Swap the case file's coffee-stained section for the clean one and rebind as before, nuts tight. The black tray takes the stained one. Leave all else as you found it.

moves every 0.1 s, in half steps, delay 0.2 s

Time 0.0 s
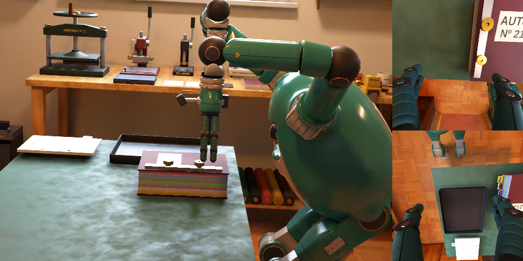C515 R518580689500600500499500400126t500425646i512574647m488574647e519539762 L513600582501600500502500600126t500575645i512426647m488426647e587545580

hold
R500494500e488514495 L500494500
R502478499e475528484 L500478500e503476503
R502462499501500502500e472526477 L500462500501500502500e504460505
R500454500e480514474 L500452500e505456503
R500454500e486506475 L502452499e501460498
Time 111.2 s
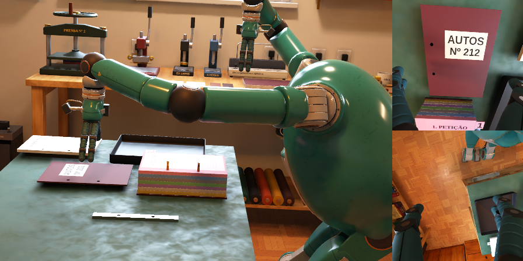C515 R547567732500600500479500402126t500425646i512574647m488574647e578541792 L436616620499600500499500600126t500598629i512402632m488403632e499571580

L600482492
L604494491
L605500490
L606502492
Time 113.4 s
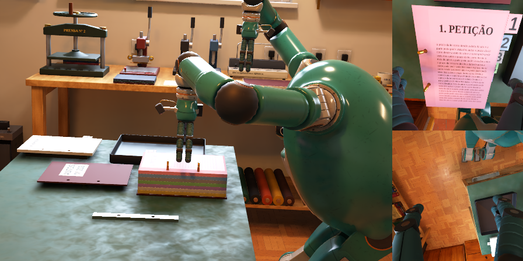C515 R547568732500600500479500402126t500425646i512574647m488574647e578541792 L498614614500600499501501600126t500598629i512403632m488403632e525563545

L500532500
hold
L500504500
L500500500
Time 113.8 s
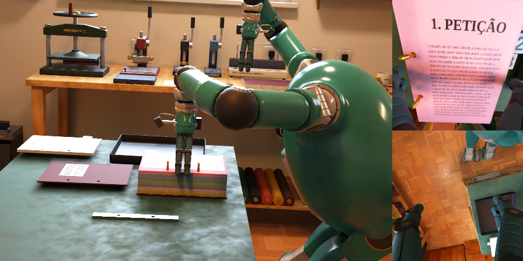C515 R547568732500600500479500402126t500425646i512574647m488574647e578541792 L498623615500600500501500600126t500598629i512403632m488403632e525566545

hold
Lt500496503i500505502m500504502
Lt500491508i500506503m500505503
L500502500t500496504i500505504m500505503
Lt500496504i500502502m500505503
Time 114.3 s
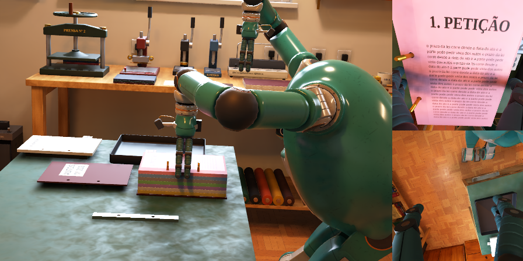C515 R547568732500600500479500402126t500425646i512574647m488574647e578541792 L498624615500600500501500600126t500596631i512406634m488405633e525566545

Lt500499500i500501500
Lt500492505i500504502m500503502
Lt500478510i500515507m500513506
Lt500465514i500525512m500524511
Lt500463513i500528512m500527512
Lt500463513i500529512m500527512
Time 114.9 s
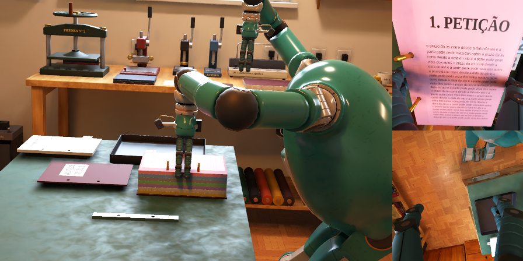C515 R547568732500600500479500402126t500425646i512574647m488574647e578541792 L498624615500600500501500600126t500589636i512409635m488409635e525566545

hold
Lt500465512i500528511
Lt500467512i500527511m500525511
Lt500470511i500525510m500523510
L500502500t500471511i500524510m500522510
Lt500473511i500522510m500521510
L500500500t500474510i500521509m500520509
L500498500m500519509
L500494500t500475510i500520509
L501490502t500472511i500523510m500522510
L501480502t500470511i500524510m500523510
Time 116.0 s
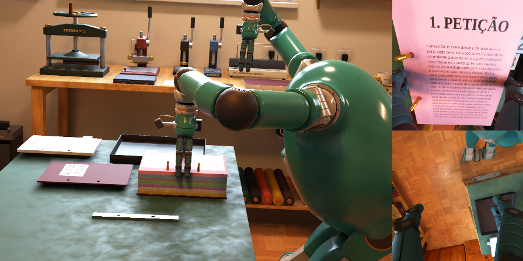C515 R547568732500600500479500402126t500425646i512574647m488574647e578541792 L498623615500600500501500600126t500589636i512410635m488410636e525566545

L500470500
L499456498
L499446498i500525511
L498440492m500524510
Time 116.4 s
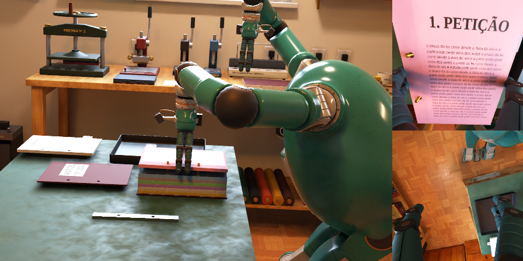C515 R547568732500600500479500402126t500425646i512574647m488574647e578541792 L498618615500600500501500600126t500589636i512410635m488410636e525565545

L493442481
L477460450
L462480419
L457494402
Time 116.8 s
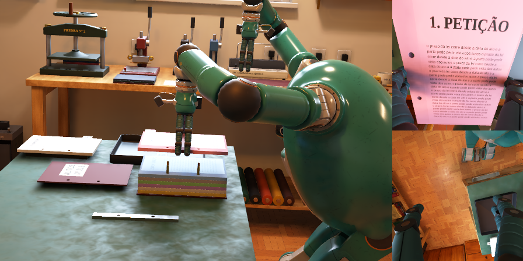C515 R547568732500600500479500402126t500425646i512574647m488574647e578541792 L496606612500600500501500600126t500589636i512410636m488410636e526561545

L457498400
L457498400
L455498401
L455500403
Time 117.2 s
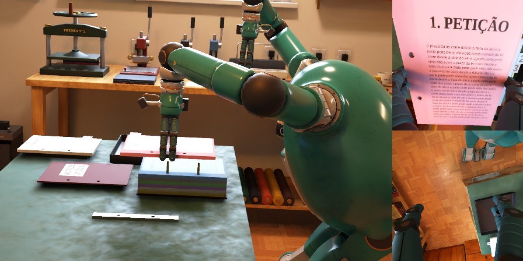C515 R547568732500600500479500402126t500425646i512574647m488574647e578541792 L487605591500600501501499600126t500589636i512410636m488410636e538556538

L458504404
L460516412498498501500
L465530421
L472548437
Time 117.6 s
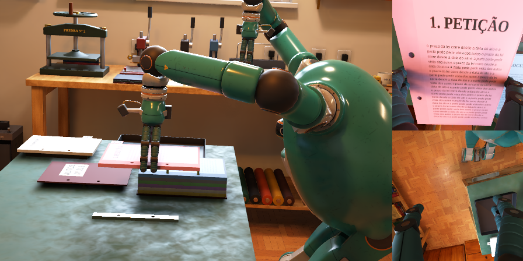C515 R547568732500600500479500402126t500425646i512574647m488574647e578541792 L478606570500600501500499600126t500589636i512410636m488410636e544554536

L478558452i500526511
L485566469
L491568482
L495568491
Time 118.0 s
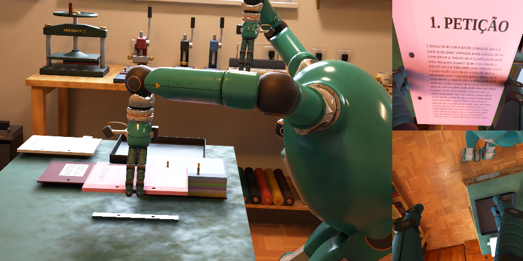C515 R547568732500600500479500402126t500425646i512574647m488574647e578541792 L472617557500600500500500600126t500589636i512410636m488410636e544555536

L497562497
L500550500
L501534502
L501516502
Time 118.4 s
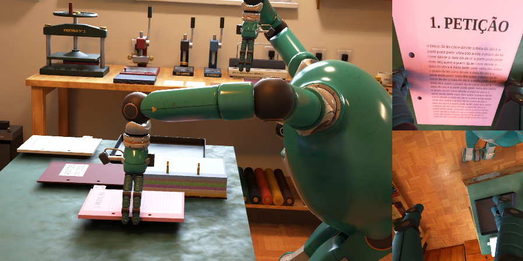C515 R547568732500600500479500402126t500425646i512574647m488574647e578541792 L471632555500600500500500600126t500589636i512410636m488410636e542558536

L500506500502500499500
L500498500
hold
hold
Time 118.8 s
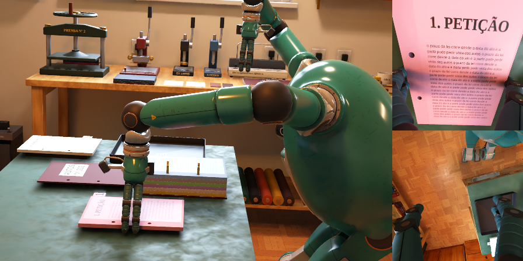C515 R547568732500600500479500402126t500425646i512574647m488574647e578541792 L471635555500600501500499600126t500589636i512410636m488410636e542560536

L500498500
L500500500t500485507i500513506m500512506
Lt500499500i500500501m500500501
Lt500501499i500498499m500498499
L500500500t500502498i500497498m500497498
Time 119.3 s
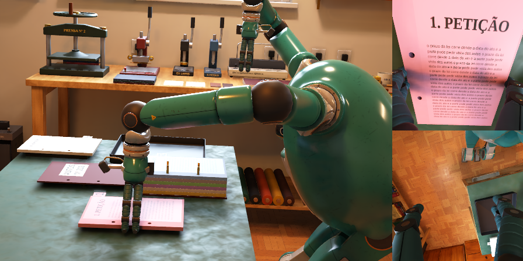C515 R547568732500600500479500402126t500425646i512574647m488574647e578541792 L471635555500600501500499600126t500590635i512410636m488410636e542560536

Lt500504497i500496498m500496498
Lt500506495i500495497m500495497
hold
Lt500504497
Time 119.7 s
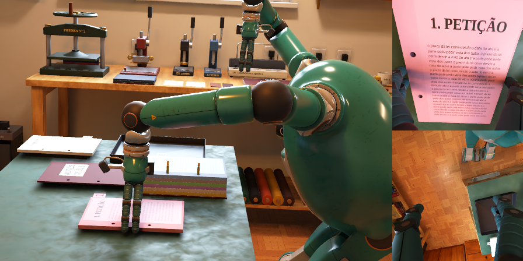C515 R547568732500600500479500402126t500425646i512574647m488574647e578541792 L471635555500600501500499600126t500593633i512406634m488406634e542560536

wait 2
Li500498499m500499499
hold
L500494500
L500482500
L501462502
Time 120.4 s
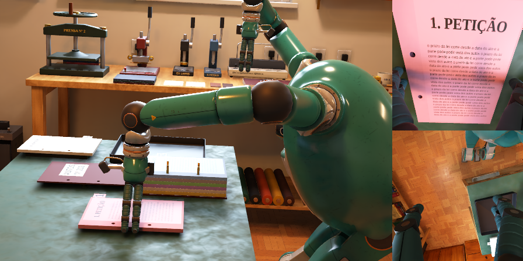C515 R547568732500600500479500402126t500425646i512574647m488574647e578541792 L471635555500600501500499600126t500598629i512402631m488404632e542560536

L502442501
L505428509
L509420518
L516424535
